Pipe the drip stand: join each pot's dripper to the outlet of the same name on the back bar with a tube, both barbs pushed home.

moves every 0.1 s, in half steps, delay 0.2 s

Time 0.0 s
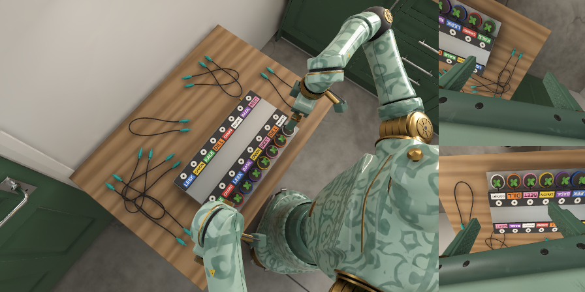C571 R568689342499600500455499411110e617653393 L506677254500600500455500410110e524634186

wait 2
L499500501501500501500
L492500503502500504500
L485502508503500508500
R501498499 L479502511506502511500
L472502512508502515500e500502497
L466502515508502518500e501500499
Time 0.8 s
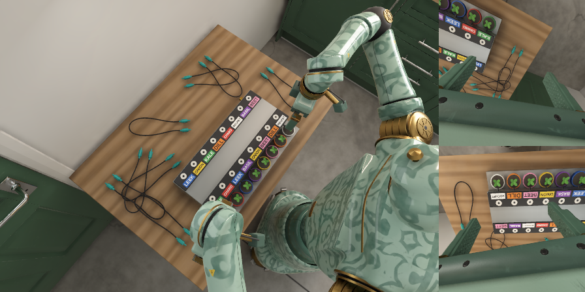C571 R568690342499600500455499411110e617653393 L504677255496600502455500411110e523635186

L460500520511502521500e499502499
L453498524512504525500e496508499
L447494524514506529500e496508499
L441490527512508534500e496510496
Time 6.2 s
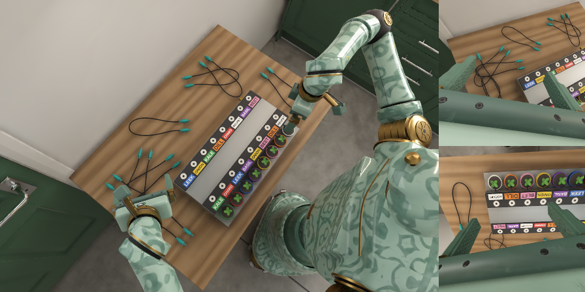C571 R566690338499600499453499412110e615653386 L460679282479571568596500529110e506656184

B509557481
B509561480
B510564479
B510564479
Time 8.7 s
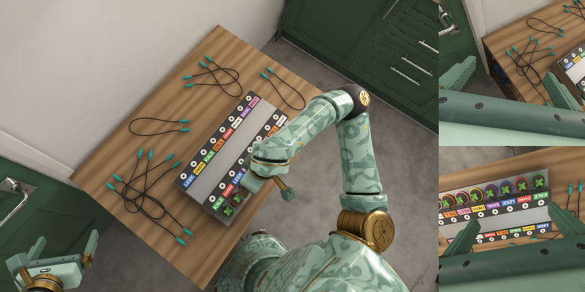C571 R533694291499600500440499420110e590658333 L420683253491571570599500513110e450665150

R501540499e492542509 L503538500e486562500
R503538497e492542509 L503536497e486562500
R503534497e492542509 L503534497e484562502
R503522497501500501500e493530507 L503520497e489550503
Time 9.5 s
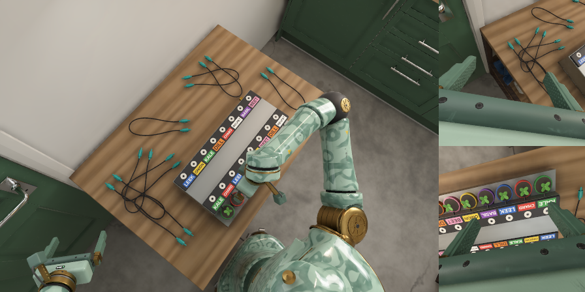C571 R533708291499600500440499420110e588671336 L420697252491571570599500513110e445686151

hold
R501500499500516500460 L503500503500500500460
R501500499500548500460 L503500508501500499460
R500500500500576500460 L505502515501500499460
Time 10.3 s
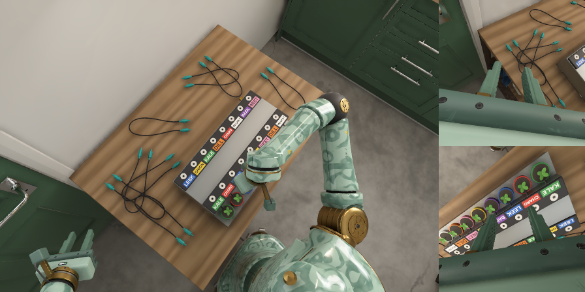C571 R533708291499600500407499462025e587672337 L420697255491571570599499513030e445686154

R500500500499588501500
R496502499499574501500
R481506496496544502500
R459512491492524503500
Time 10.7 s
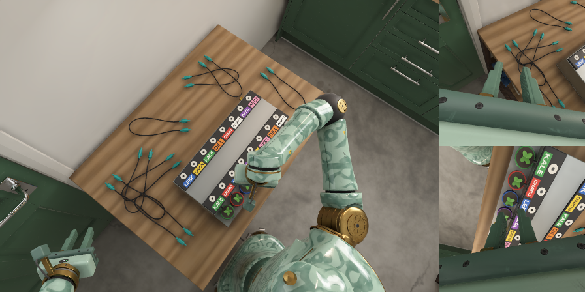C571 R533708291499600499403499524020e586675337 L421697256491571570599500513030e445686154

R433520486489522506500
R413528481485528508500
R402532482482532510500
R398532480481532512500
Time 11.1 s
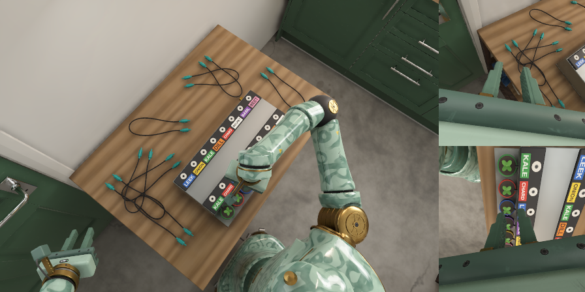C571 R523711289495600493410499544020e577679337 L421697256491571570599500513030e445686154

R398532480482532513500
R396532479483532515500
R396532479486534517500
R398532480486534517500
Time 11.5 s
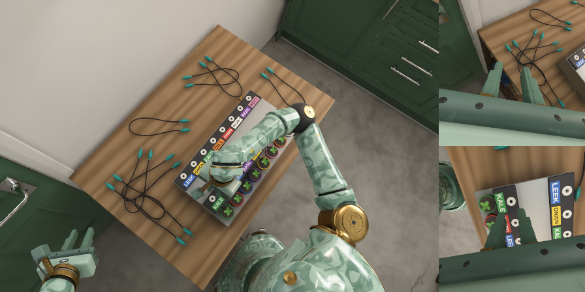C571 R501718285485597482423500564020e565688334 L421697256491571570599500513030e445686154

R398532480488532519500
R396532482488532519500
R396532482488534522500
R399532482488534522500
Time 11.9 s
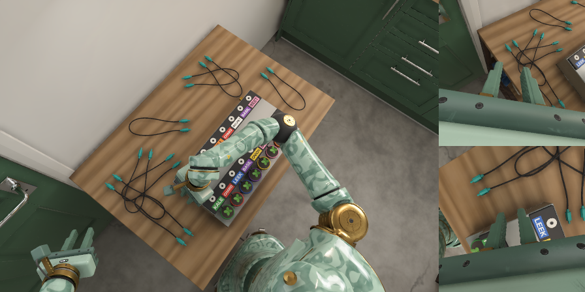C571 R480725281470593478441500580020e554697329 L421697256491571570599500513030e445686154

R399532482491534521500
R398530480494534521500
R398530480495534523500
R403534483495532523500
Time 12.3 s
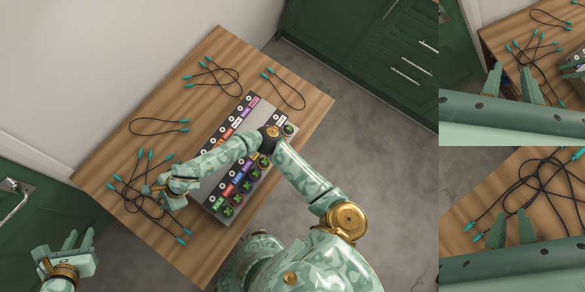C571 R459732278453586480462500592020e545706321 L421697256491571570599500513030e445686154

R418540485495526520500
R436546489496520516500
R459554491499512510500e486528474
R477554495
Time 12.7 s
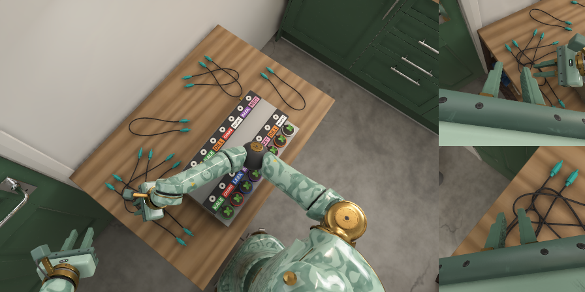C571 R440740274439578488481501598020e537714311 L421698256491571570599500513030e445686154

R490540499
R496524499
hold
hold
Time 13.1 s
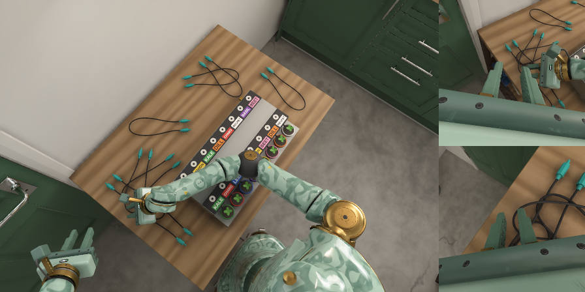C571 R435750274437577490485500599020e536718308 L421698256491571570599500513030e445686154

hold
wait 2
R503498500 L501498499
hold
hold
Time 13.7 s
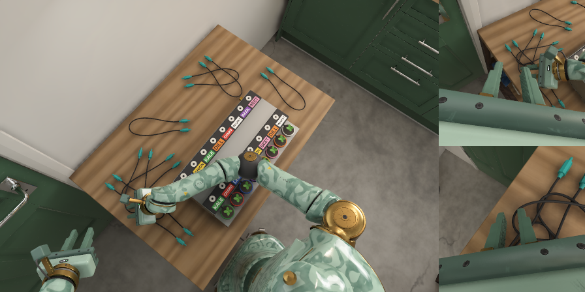C571 R435750274436576490485500599020e537718308 L421698256491571570599499513030e445686154

L503498500
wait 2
R501500499500502500500
R503502497500504500500e500494503
R504504496500506500500e500490506
R504502498e500488506
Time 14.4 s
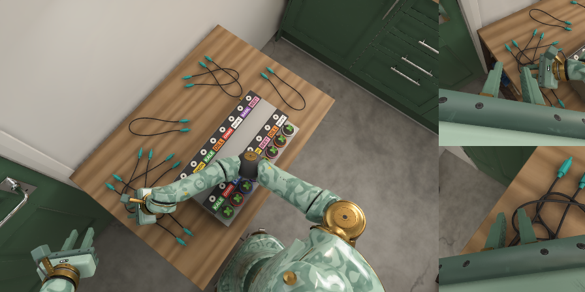C571 R435751274436577491486500599020e537718309 L421697256491571570599500513030e445686154

R504506498
R503508500
R501512499
R501512499
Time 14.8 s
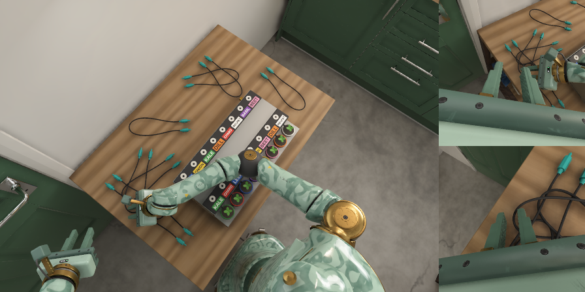C571 R436752273436577492488500599020e537717309 L421697256491571570599500513030e445686154

R501512499
R501510501
R501510501
R500498500
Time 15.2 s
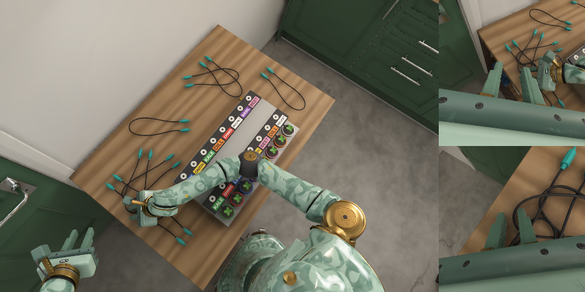C571 R436754273436577492488500599020e537718309 L421697256491571570599499513030e445686154

hold
hold
hold
hold
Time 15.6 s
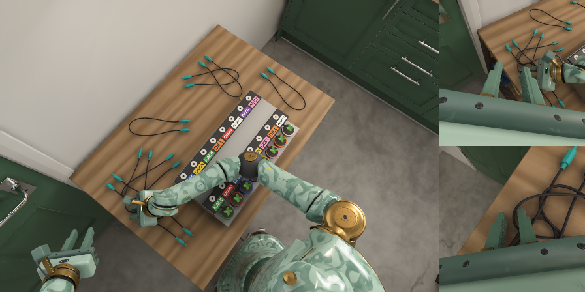C571 R436754273436577492488500599020e537718309 L421698256491571570599499513030e445686154

hold
hold
R503500500
R503502500500502500496
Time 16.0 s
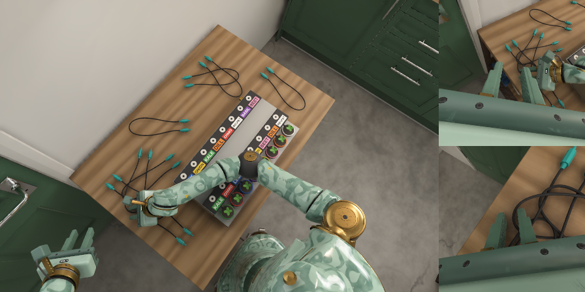C571 R436754273436577492488500599020e537718309 L421697256491571570599499513030e445686154

hold
R500502500500500500496
R500502500500500500496
R501502501501500499496
R500502503501500499497
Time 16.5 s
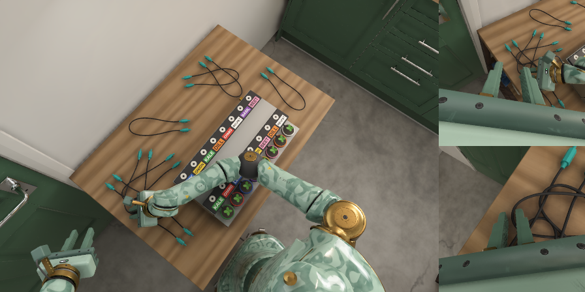C571 R436754273436576492488501599012e537718309 L421697256491571570599500513030e445686154

R500502503500500500497
hold
R500502503501500501497
hold
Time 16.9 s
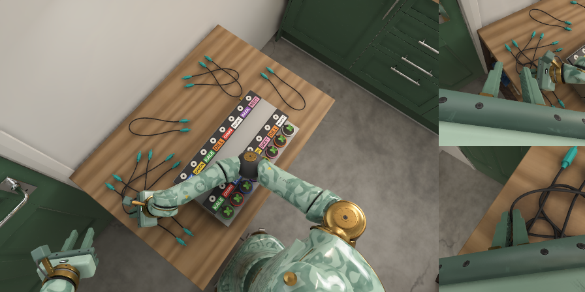C571 R436754273436576492488501599006e537718309 L421697256491571570599500513030e445686154

hold
hold
hold
R500502503501502499506
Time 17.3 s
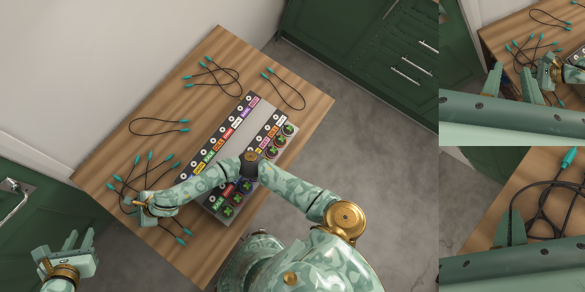C571 R436754273436576492488500599003e537718309 L421697256491571570599500513030e445686154

R500500503
R501494501
R500484503500500500500
R500472506500498500500
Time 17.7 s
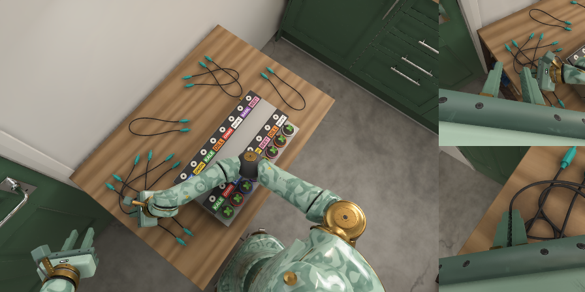C571 R436754273436577493489500599003e537718309 L421697256491571570599499513030e445686154

R502456510500496500500
R503442517500496500500
R504428525499494501500
R504416531499492501500
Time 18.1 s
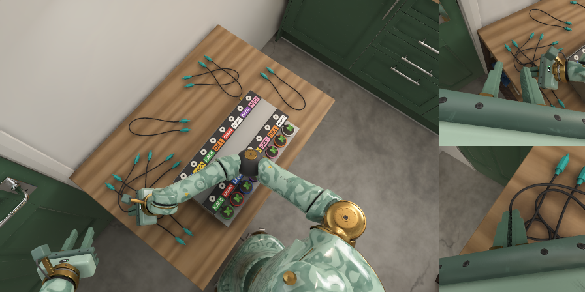C571 R436748275436577492487500599003e537713311 L421697256491571570599499513030e445686154

R502404535499490501500 L507502504
R504396539500488500500 L517508511
R504392537499486501500 L532516525
R504390537500486503500 L552526541
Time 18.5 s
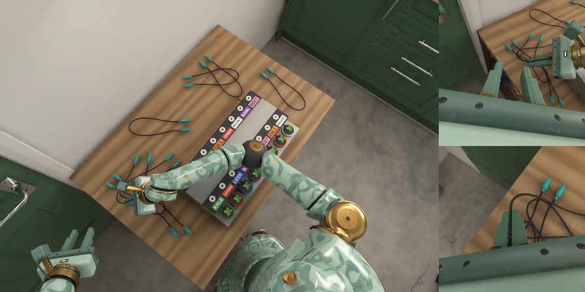C571 R437730282436576488481500598003e538702315 L422698257491571570599500513030e445686155

R504388534500488503500 L567532555
R504386531499488501500 L575536560
R504386528497488503500 L575540560
R504386525499488504500 L568546559501502501500
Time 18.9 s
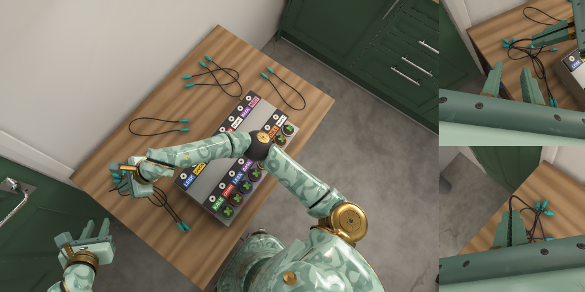C571 R437707289436575482472500596003e539689317 L432704266491571570599500513030e444688161

R504386525500488503500 L553548555
R502386527500488503500 L533548550
R502392524499488501500 L515540539
R506402522497488503500 L505526527
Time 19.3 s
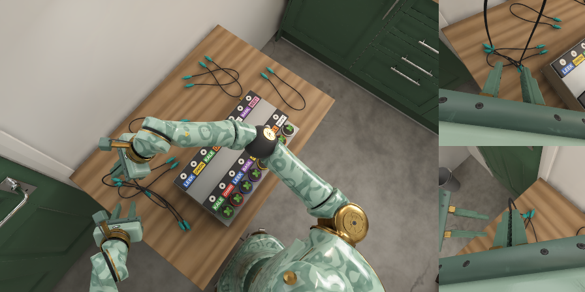C571 R438683295437574475464500593003e537674311 L445713278491571570599500512030e444692171

R510420518499488504500 L499512516
R520442514500488503500
R526468511500488503500
R527488506499490501500
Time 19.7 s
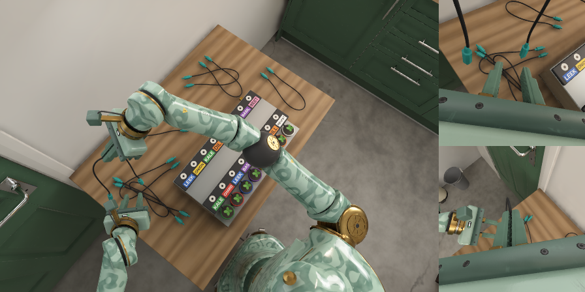C571 R440665299438572469456500590003e535661301 L446719283491571570599500512030e444694175

R528508505499492501500
R530522498499494501500
R528526496500494500500
R521520495500496500500
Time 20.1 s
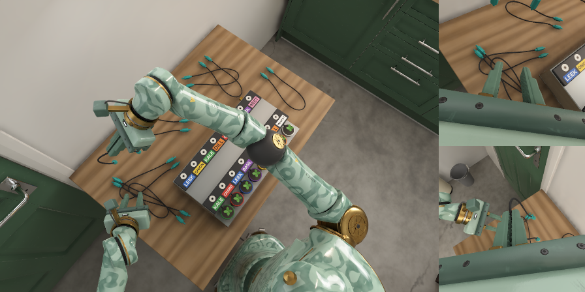C571 R445663301439571465450500586003e540664310 L446719283491571570599500512030e444695175

R513512495
R506506497
hold
hold
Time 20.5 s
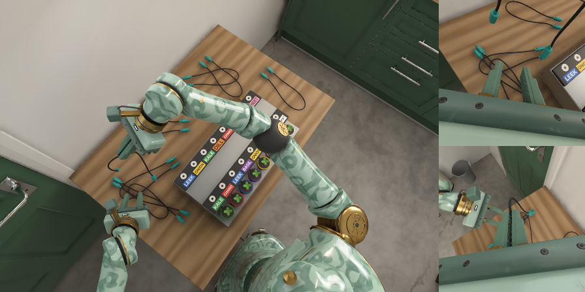C571 R449667300440571464448500585003e543668315 L446719283491571570599500512030e444694175

hold
hold
hold
hold
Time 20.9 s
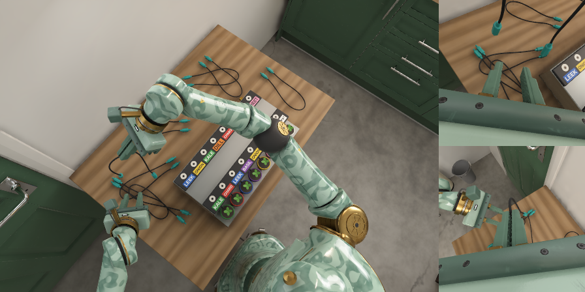C571 R449668300440571463448500585003e543668315 L446719283491571570599500512030e444694175

hold
hold
hold
hold
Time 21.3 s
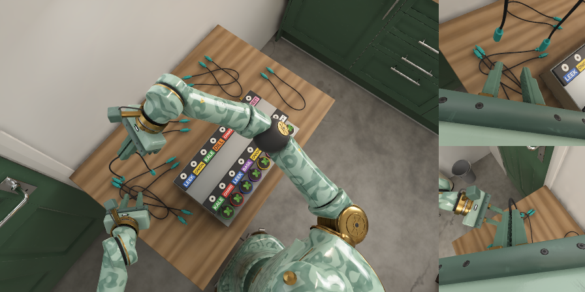C571 R449668300440571463448500585003e543668315 L446719283491571570599500512030e444694175

hold
hold
hold
hold
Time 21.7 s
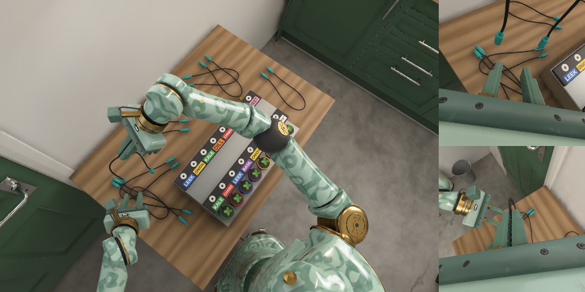C571 R449668300440571463448500585003e543668315 L446719283491571570599500512030e444694175

hold
hold
hold
hold
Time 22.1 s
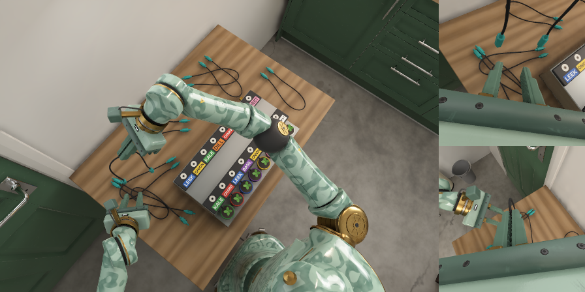C571 R449668300440571463448500585003e543668315 L446719283491571570599500512030e444694175

hold
hold
hold
hold
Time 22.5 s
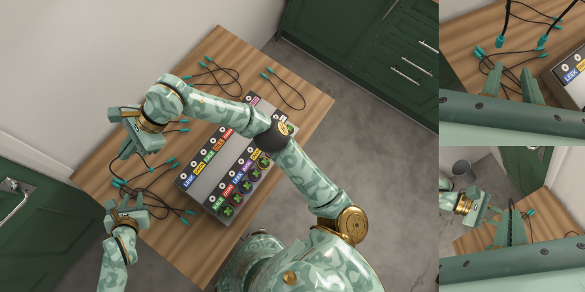C571 R449668300440571463448500585003e543668315 L446719283491571570599500512030e444694175

hold
hold
hold
hold
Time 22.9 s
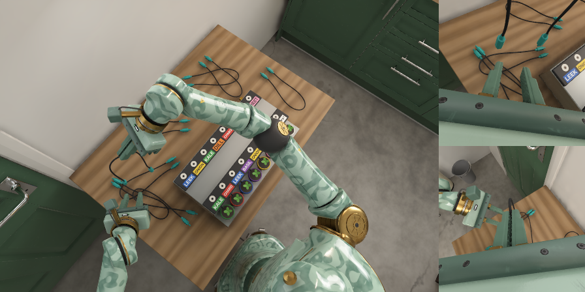C571 R449668300440571463448500585003e543668315 L446719283491571570599500512030e444694175

hold
hold
hold
hold
